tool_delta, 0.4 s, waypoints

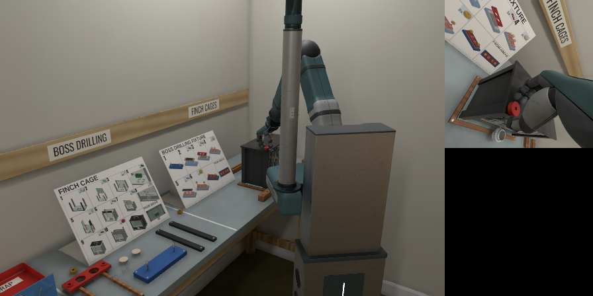R 207 562 1716, 22 95 20, -60 -3 80, 37, tips 15 21 124, 21 73 125, 4 73 125. Base. Camera 798, -1 31 95, 100 2 0

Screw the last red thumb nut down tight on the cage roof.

R500500500500500500477t500511500i500489500m500488500 B500500500
